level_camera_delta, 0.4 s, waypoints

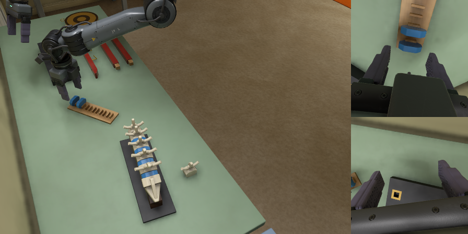R -606 598 1012, -22 91 -35, -76 7 65, 94. L -392 734 842, 0 100 0, -41 0 -91, 64. Base. Camera 809, 0 72 69, 100 0 0

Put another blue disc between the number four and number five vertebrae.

R500500500 L500538498500500500496 B500500500
